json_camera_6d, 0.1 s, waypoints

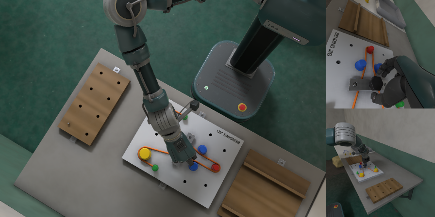R 70 139 1105, 0 19 98, 55 82 -16, 45, tips 15 17 124, 23 77 125, 6 77 125, -10 40 66, -21 39 59. Base. Camera 1184, 0 -18 -98
{"arm": {"position": [0.070, 0.139, 1.105], "rotation": [0.832, -0.544, 0.109, 0.554, 0.817, -0.157], "gripper": 0.045, "thumb": [0.015, 0.017, 0.124], "index": [0.023, 0.077, 0.125], "middle": [0.006, 0.077, 0.125], "ring": [-0.010, 0.040, 0.066], "little": [-0.021, 0.039, 0.059]}, "base": [0.000, 0.000, 0.000]}

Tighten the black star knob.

{"arm": {"position": [0.069, 0.138, 1.105], "rotation": [0.775, -0.620, 0.121, 0.632, 0.761, -0.147], "gripper": 0.045, "thumb": [0.015, 0.017, 0.124], "index": [0.024, 0.078, 0.126], "middle": [0.006, 0.078, 0.125], "ring": [-0.010, 0.040, 0.066], "little": [-0.021, 0.039, 0.060]}, "base": [0.000, -0.001, 0.000]}
